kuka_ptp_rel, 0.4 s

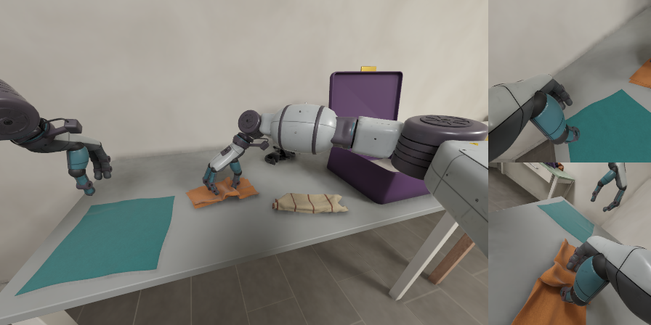R joints -47 140 83 84 125 -64 -59, 815 -106 820, 1 0 -100, -6 100 0, 47, tips 22 26 152, 30 91 154, 6 95 153. L joints 122 58 -68 111 65 -82 47, 791 258 935, 1 0 -100, -100 6 -1, 56, tips 21 -20 153, 30 -96 155, 5 -96 155. Torso joints 235. Base. Head -16 28. Camera 279 -25 1209, 85 -24 -47, -28 -96 0

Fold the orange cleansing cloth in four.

R: PTP_REL {A1 0.08, A2 0.17, A3 -0.15, A4 -0.21, A5 0.03, A6 -0.28, A7 0.20}
R: GRIP(62.7)
R: SET_thumb({thumb_x -0.4, thumb_y -11.5, thumb_z 0.9})
R: SET_index({index_x -0.4, index_y 8.9, index_z 1.0})
R: SET_middle({middle_x 0.0, middle_y 4.4, middle_z 1.3})
L: PTP_REL {A1 0.01, A2 -0.05, A3 -0.01, A4 -0.01, A5 -0.02, A6 -0.04, A7 0.02}
L: GRIP(55.9)
